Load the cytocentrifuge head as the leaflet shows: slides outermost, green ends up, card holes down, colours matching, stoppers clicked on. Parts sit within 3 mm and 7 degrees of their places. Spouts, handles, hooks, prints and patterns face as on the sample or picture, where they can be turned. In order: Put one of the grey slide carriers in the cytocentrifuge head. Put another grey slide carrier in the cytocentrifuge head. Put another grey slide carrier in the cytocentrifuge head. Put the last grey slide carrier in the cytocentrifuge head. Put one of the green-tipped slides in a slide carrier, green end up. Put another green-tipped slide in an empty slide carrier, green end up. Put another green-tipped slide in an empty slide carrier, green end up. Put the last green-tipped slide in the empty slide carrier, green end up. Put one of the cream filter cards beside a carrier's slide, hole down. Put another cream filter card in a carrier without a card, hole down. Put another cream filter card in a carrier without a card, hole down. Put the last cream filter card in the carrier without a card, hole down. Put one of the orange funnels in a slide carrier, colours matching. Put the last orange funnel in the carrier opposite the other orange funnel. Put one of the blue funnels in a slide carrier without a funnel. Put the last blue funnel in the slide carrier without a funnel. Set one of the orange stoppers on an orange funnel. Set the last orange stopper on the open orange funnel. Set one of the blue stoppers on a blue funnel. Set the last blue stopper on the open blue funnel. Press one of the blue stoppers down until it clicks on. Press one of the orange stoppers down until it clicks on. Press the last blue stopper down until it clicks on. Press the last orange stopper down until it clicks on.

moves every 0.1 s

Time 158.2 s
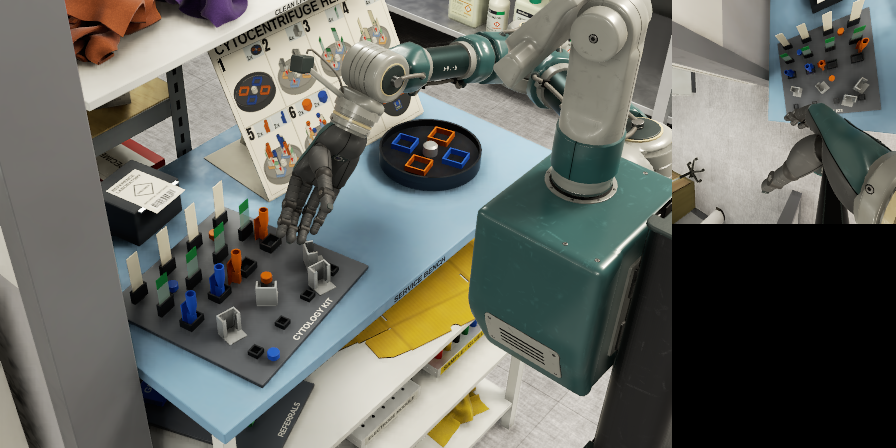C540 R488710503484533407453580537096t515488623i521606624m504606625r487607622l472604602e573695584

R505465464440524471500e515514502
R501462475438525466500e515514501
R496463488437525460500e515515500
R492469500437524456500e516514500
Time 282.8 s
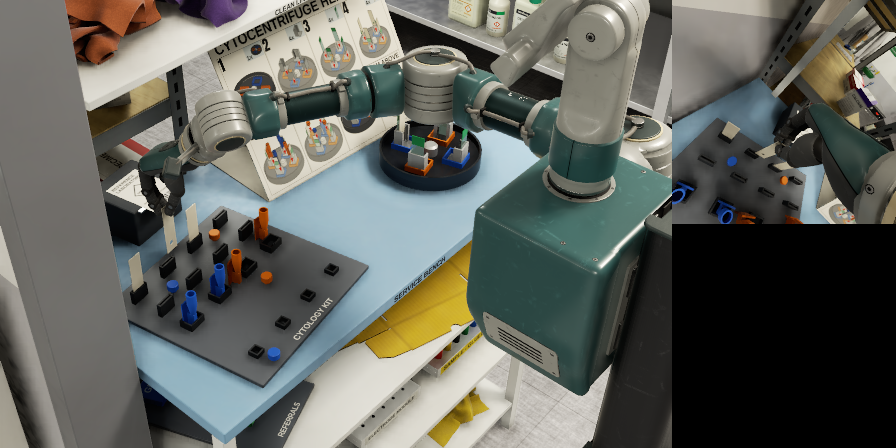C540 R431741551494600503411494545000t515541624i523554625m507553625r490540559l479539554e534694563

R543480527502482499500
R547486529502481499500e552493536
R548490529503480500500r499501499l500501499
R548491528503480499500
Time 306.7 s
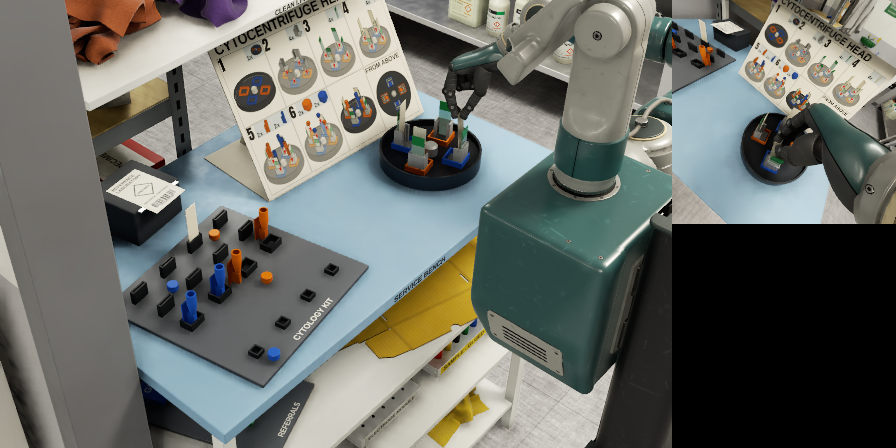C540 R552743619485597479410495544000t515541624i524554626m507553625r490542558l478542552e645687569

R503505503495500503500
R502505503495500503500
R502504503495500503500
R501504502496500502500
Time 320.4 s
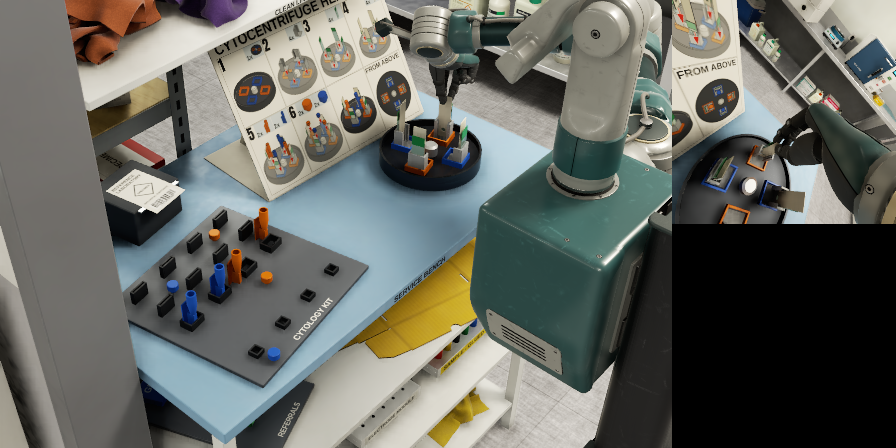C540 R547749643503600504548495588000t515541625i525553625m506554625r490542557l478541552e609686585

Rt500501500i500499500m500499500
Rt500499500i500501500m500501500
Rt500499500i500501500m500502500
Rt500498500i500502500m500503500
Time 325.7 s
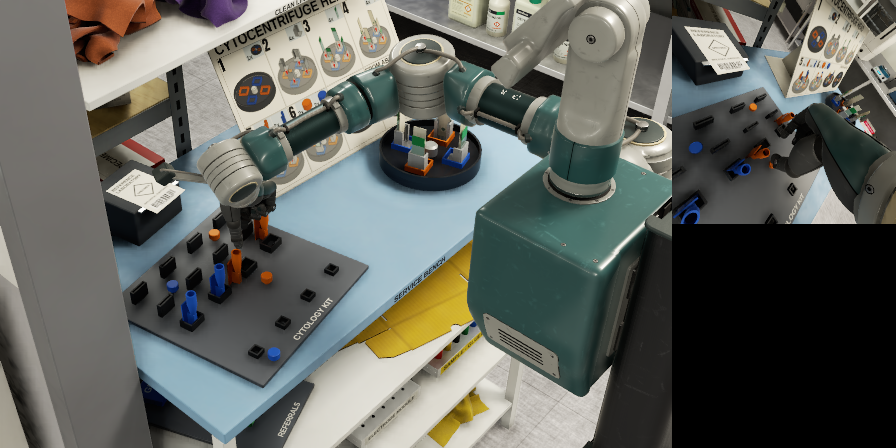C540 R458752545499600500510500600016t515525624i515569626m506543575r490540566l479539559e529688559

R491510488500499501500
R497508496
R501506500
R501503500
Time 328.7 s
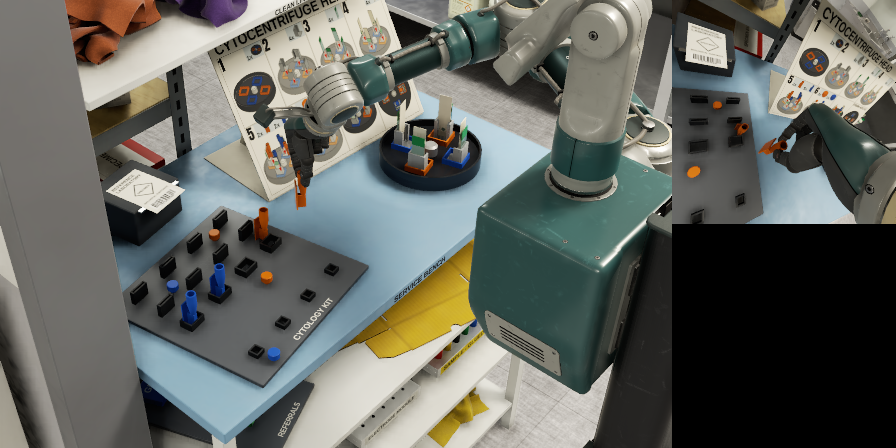C540 R485741573500600491460508591004t515533624i516558626m506545563r490543556l478541551e572679584

R538485540497481499500e562497509
R538485539497480499500e561500505
R538486539498480499500e557502501
R537486539498480499500e550500497
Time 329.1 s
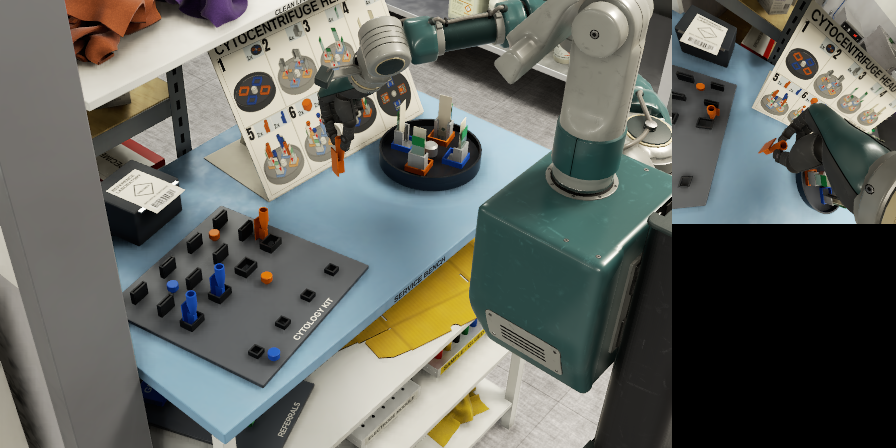C540 R500736589504599487437512577004t515533624i516558626m506545563r490543556l478542551e597678587

R537487539498480498500
R537486539497480498500
R538485539497480498500
R538487538498480498500
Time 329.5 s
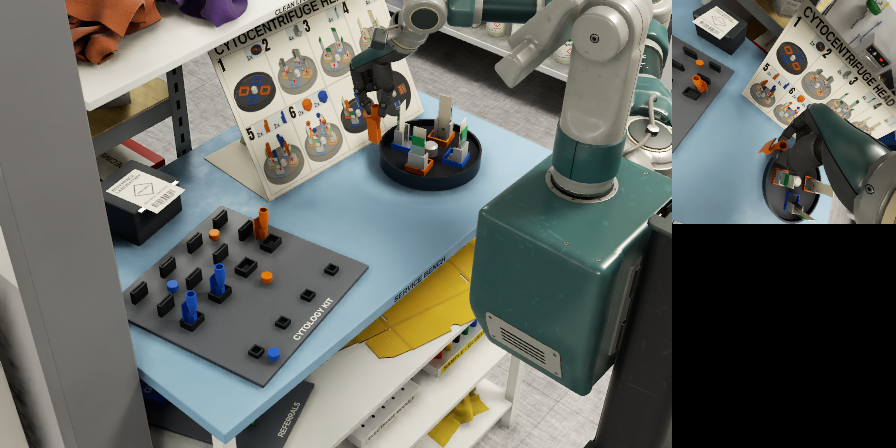C540 R515731605510598485419517557004t515533624i516558626m506545563r490543556l478542551e612679584

R539492538499480498500
R539499537499480497500e512503497
R535513531498481497500e505503499
R525529520499484498500
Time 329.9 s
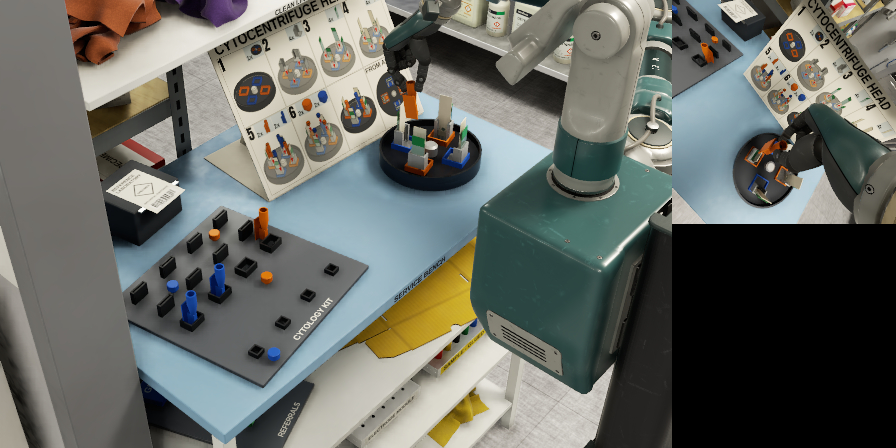C540 R530730621517598486408521533004t515533624i516558626m506545563r490543556l478542551e618681583

R515538508500489498500
R505534498500493499500
R500524494500495499500
R498514494
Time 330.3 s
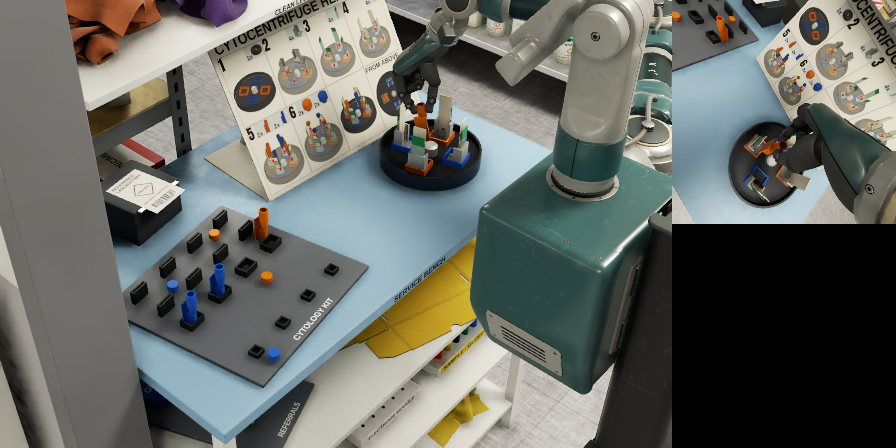C540 R534744622520597487405522521004t515533624i516558626m506545563r490543556l478542551e618685583

R498507496
R499503497
R500502497
hold
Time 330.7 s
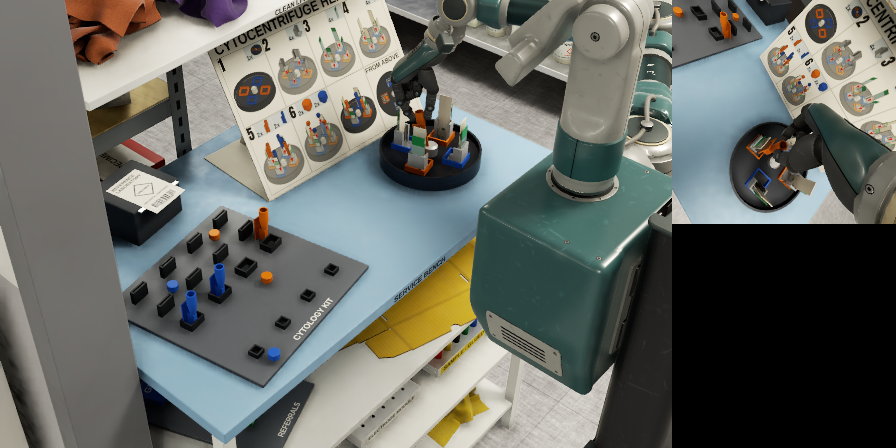C540 R534746621520597487405523521004t515533624i516558626m506545563r490543556l478542551e618685583

hold
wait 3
R499500498500501500500
R498501497500502501500
R497503496500503502500
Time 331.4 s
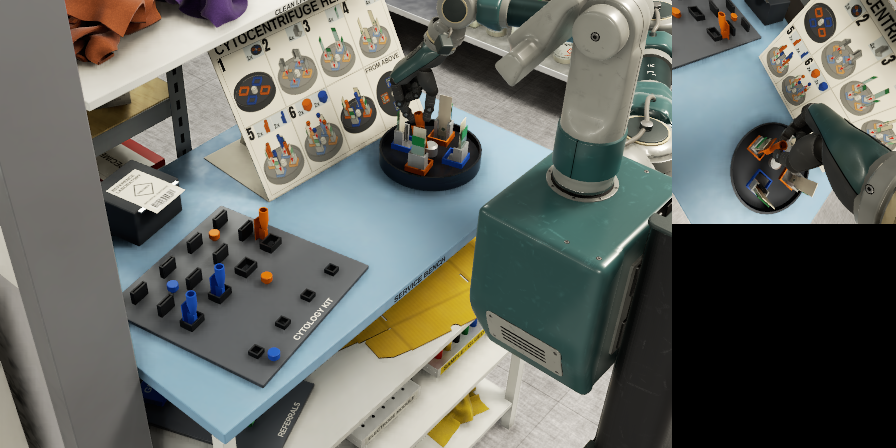C540 R533747621519597487405522522004t515533624i516558626m506545563r490543556l478542551e618685583

R499504497
R499505498
R499504499
R499503499501500501500
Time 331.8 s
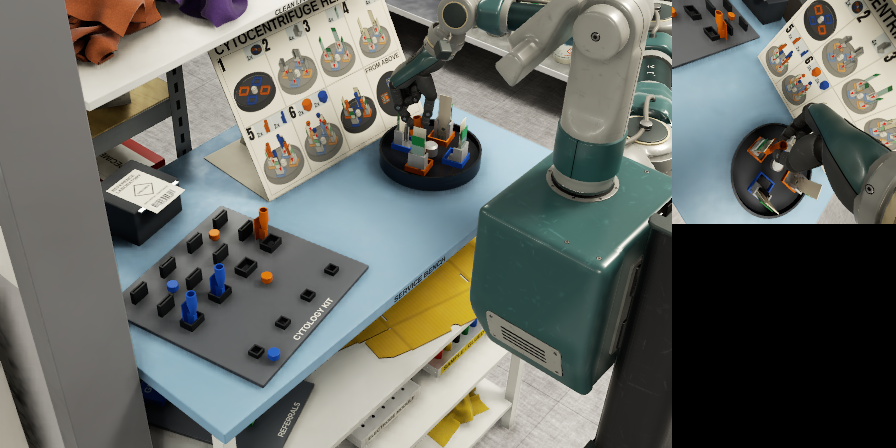C540 R533749621518597487405521524004t515533624i516558626m506545563r490543556l478542551e618686583

R501502498502500503500
R504503497503500504500
R505503496503500505500
R505504496503500506500
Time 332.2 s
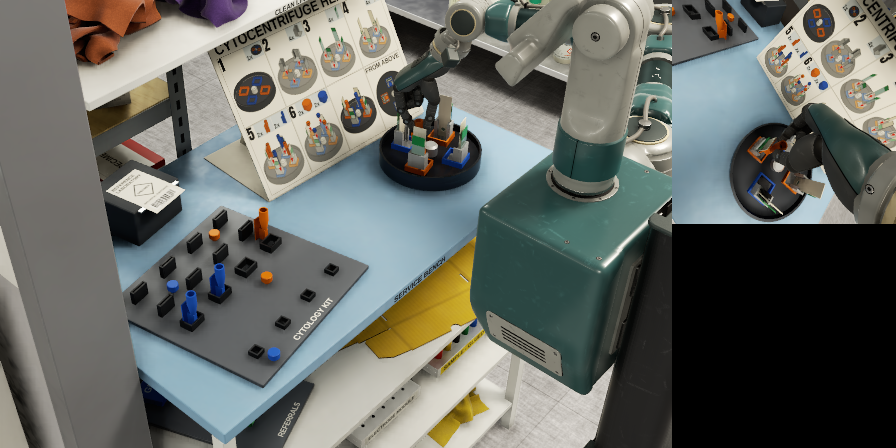C540 R534750620512599490404514524004t515533624i516558626m506545563r490543556l478542551e622687582

R504504497504500507500
R504504497504500506500
R504504497503500506500
R504504497503500506500
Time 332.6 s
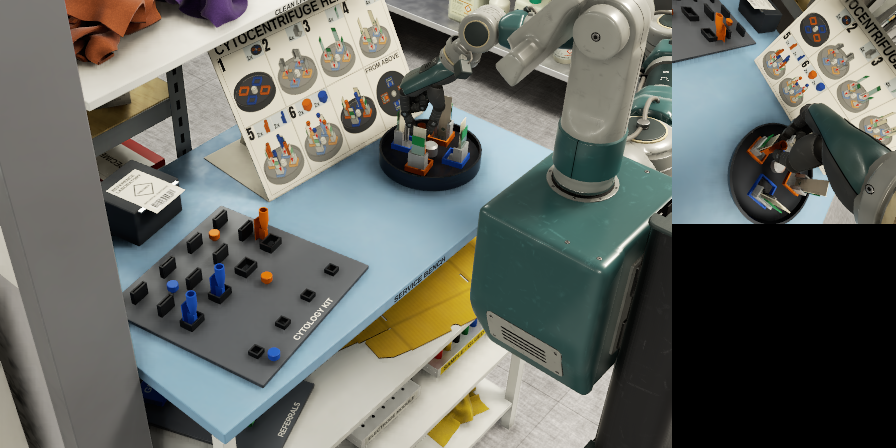C540 R535752620504600494403505525004t515533624i516558626m506545563r490543556l478542551e627688580

R503505497503500505500
R503505497503500504500
R501505497
R501505498
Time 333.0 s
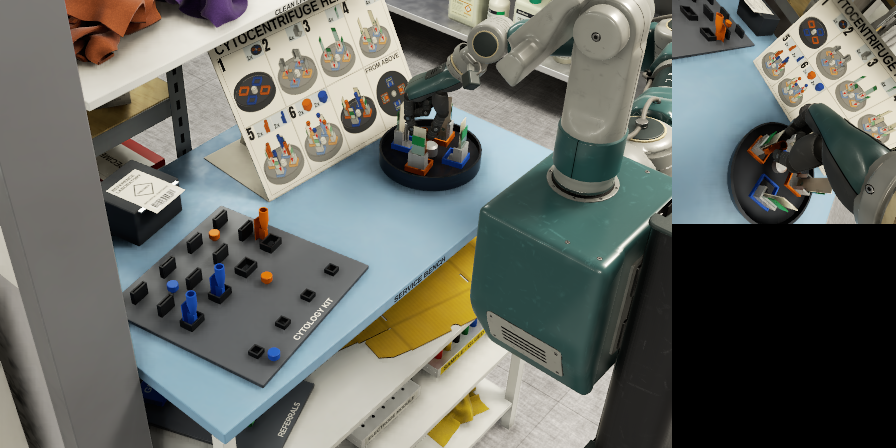C540 R536754619499600498403500525004t515533624i516558626m506545563r490543556l478542551e630689578

R500506498
R500506499
R500505499
hold
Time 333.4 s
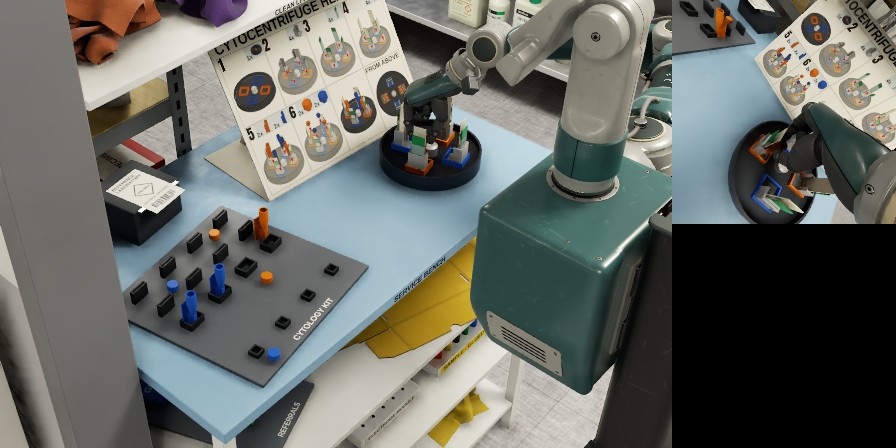C540 R535757619499600497403500525004t515533624i516558626m506545563r490543556l478542551e630689578

R500500498
hold
hold
Rt502510497
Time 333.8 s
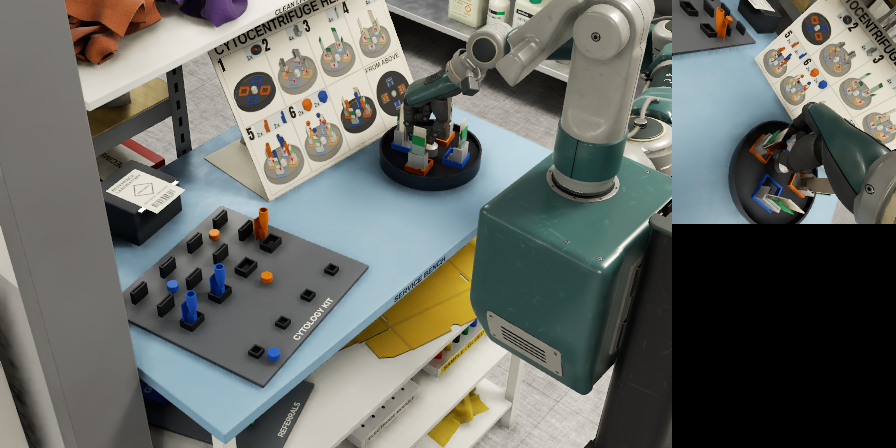C540 R535757619499600497403500525004t515533624i516558626m506545563r490543556l478542551e630689578

Rt501505499i501495499
Rt499500500i500501500
Rt500499500
Rt500498500i500501500
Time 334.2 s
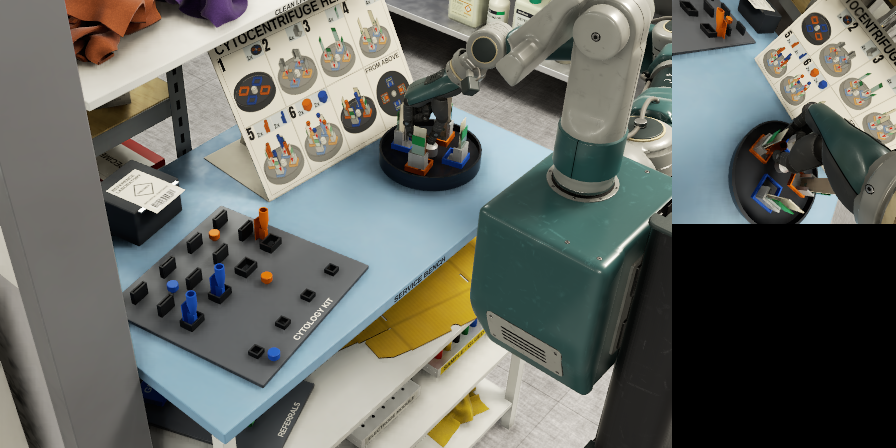C540 R535757619499600497403500525006t515531625i516560626m506545563r490543556l478542551e630689578

Rt500498500i499502500
Rt500497500i499503500
Rt500493499i499509499m500500503r500499502l500499501
Rt500495499m500499507r500498506l501498505
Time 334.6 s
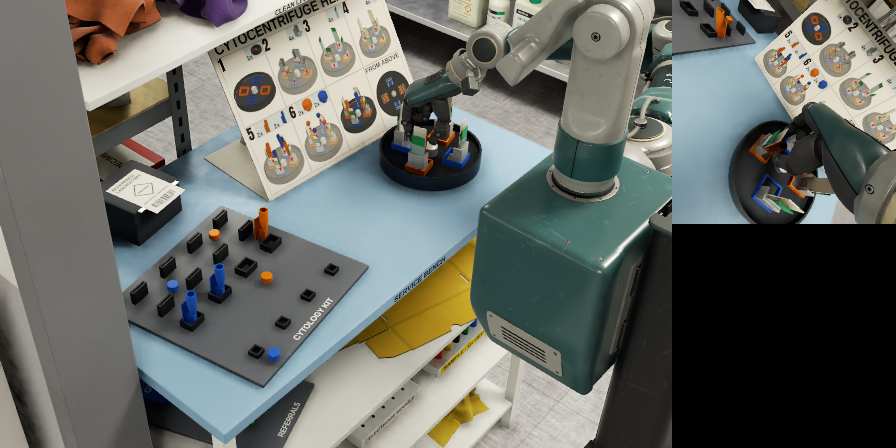C540 R535757619499600497403500525014t515526624i515566626m506545565r490542557l478541551e630689578

Rt500497500m500499504r500499504l500499504
Rm500498505r500499503l500499503
Rm500499504r500498504l501498503
R500497498m500499504
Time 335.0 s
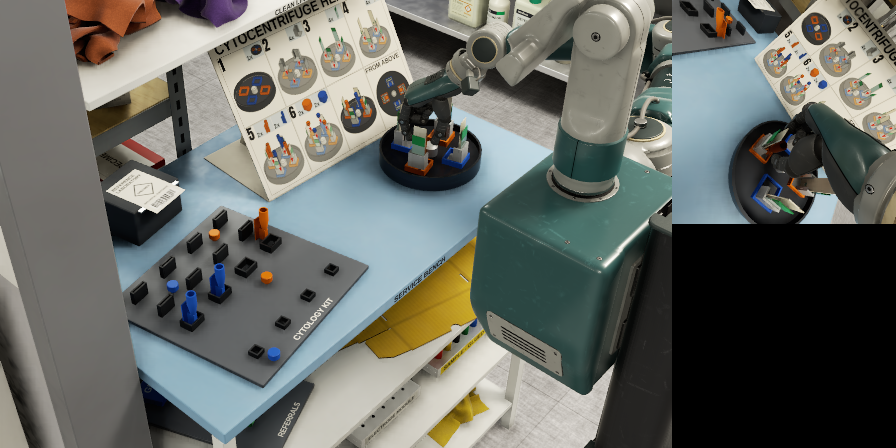C540 R535757619499600497403500525017t515524625i515570625m507543571r490540562l478539556e630689578

R500489498l501499502
R500478498m500501502r500500502l500500501
R497466497501498500500l500501501
R493459493502495500500r500501501e500490502
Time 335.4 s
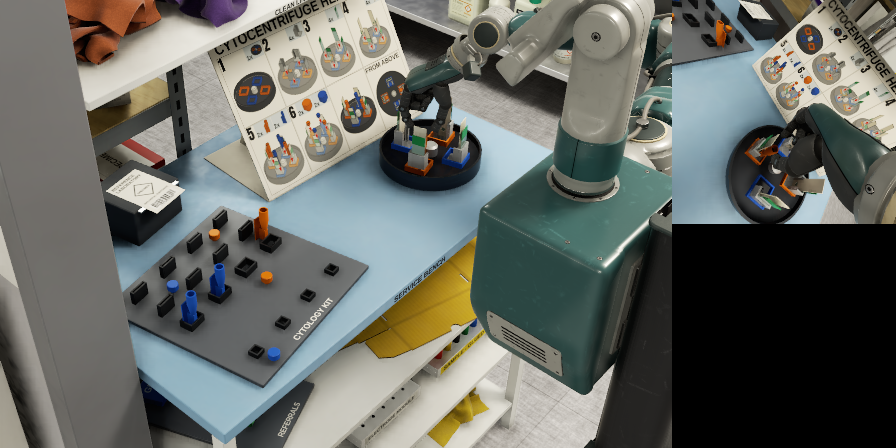C540 R535748619499600498403500523017t515524625i515570625m507543574r490539565l479538558e631688578

R482461485504490500500r500501501l500501501
R471469477505486499500
R463481471506483499500l500500501
R459491469507482499500
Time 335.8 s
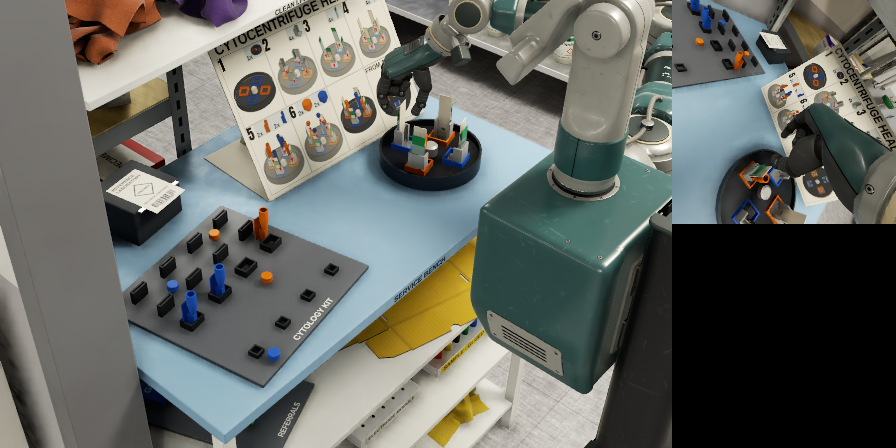C540 R523737611499600506400499504017t515524625i515570625m507543574r490540566l479539559e626685580

R459500467507481500500
R459505467507481501500
R460508468507482501500e470501509
R460509468507482501500e467500509
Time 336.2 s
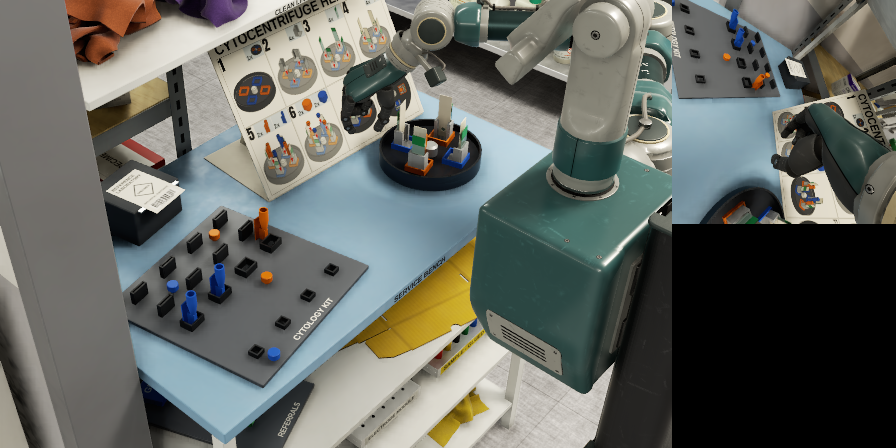C540 R507739599496599515402500478017t515524625i515570625m507543574r490540566l479539560e614686584

R460509468507482502500e466503506
R461510468507482503500e467506505
R461510468506482503500e464505504
R461510468506482503500
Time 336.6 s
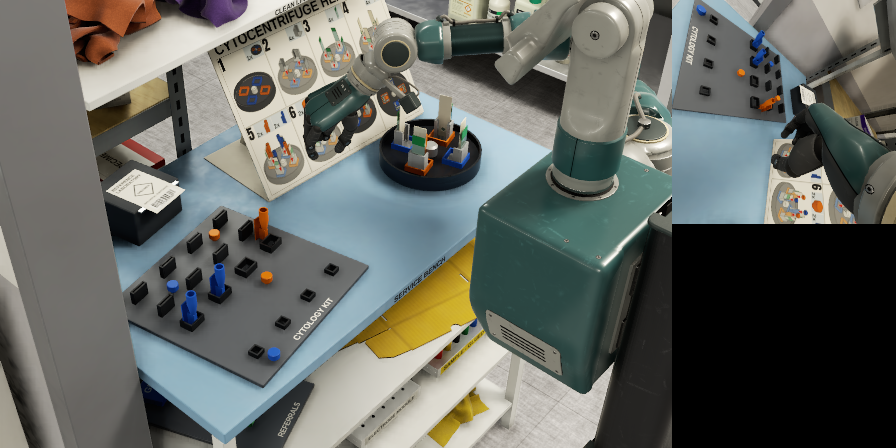C540 R491743587489597522411500454017t515524625i515570625m507543574r490540566l479539560e600687587

R461510469506482503500
R461510469506482504500
R463511470506482504500
R464513471505483505500
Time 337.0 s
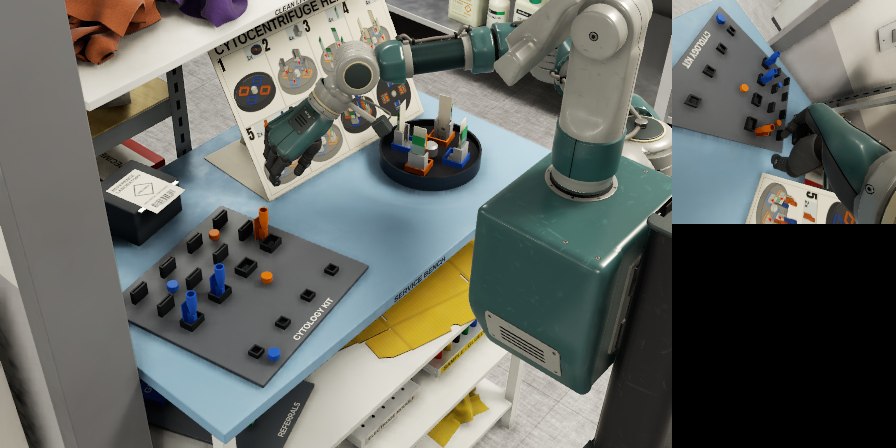C540 R475747575478594525426501433017t515524625i515570625m507543574r490540566l479539560e584690586

R470514476504486504500e472511495
R478514481503489503500
R488511489502493502500
R496509494
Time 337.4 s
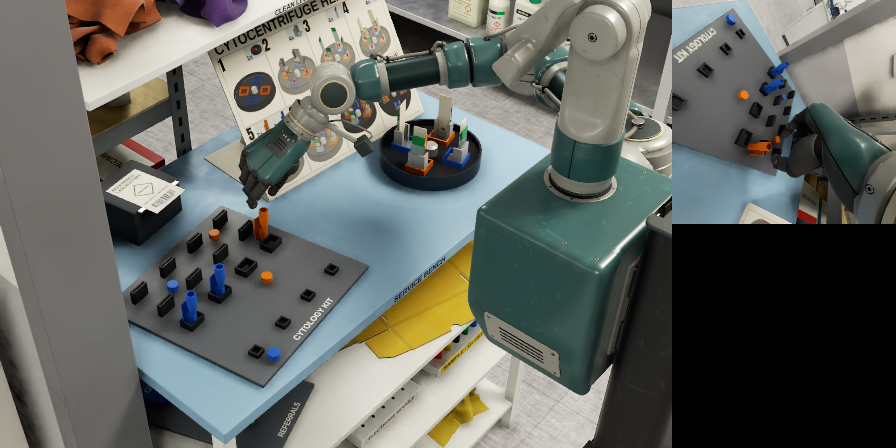C540 R467753569471592525435501424017t515524625i515570625m507543574r490540566l479539560e575695585

R500506498
R500504499
R500502499
hold
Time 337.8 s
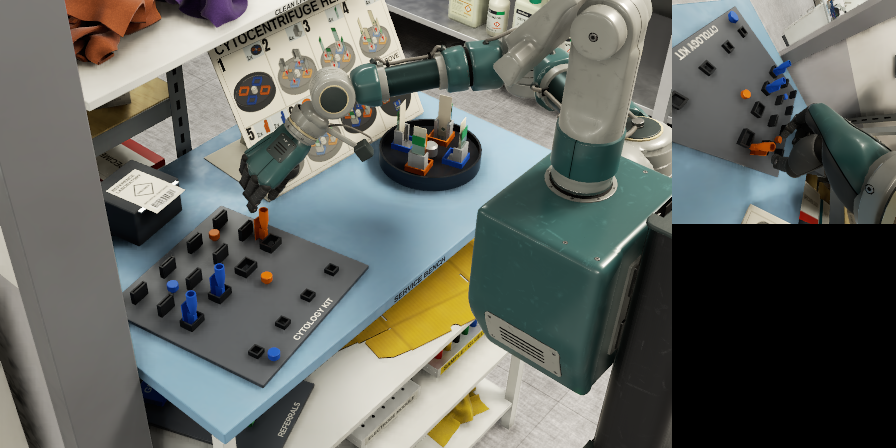C540 R467754569471592525435500424017t515524625i515570625m507543574r490540566l479539560e574696584

hold
R500501499t500501500
R500507499t500506500i500495500
R501514498
R501515498t500505500i500495500
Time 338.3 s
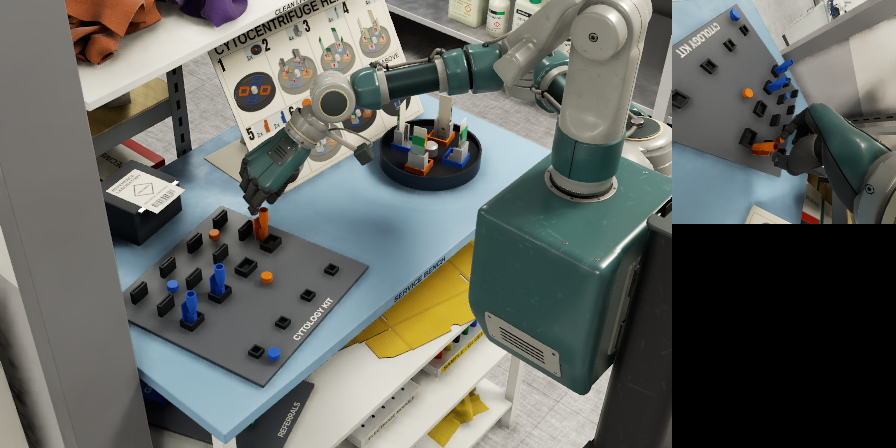C540 R467757569471592525435500424011t515529625i515566625m507543574r490540566l479539560e574697584

R501512498t500505500i500495500
Rt500505500i500495500
Rt500505500i500495500
Rt500505500i501495500
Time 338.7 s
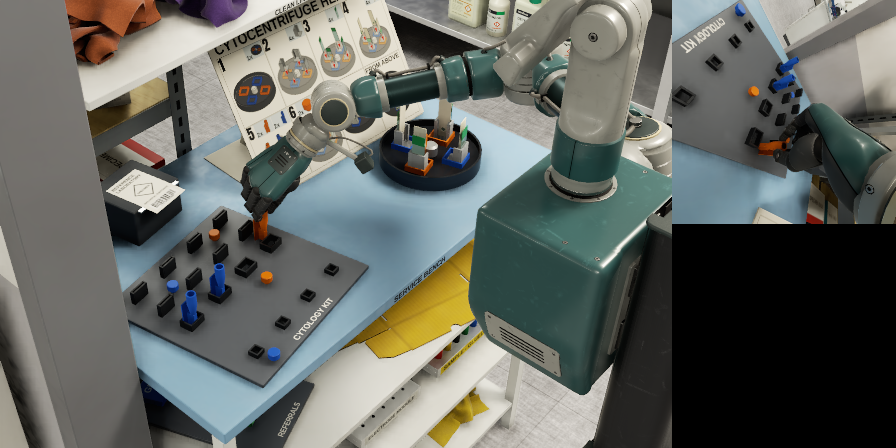C540 R467760569471592525435500424004t515534625i515562626m507544574r490540566l479539560e574699584

Rt501503499i501496499
Rt501508497i501493497m500500498r500500497l500501498
R500498498t501509497i501492497m500500497l501500497
R500496498t501511497i501491497m500500497r500500497l501501497
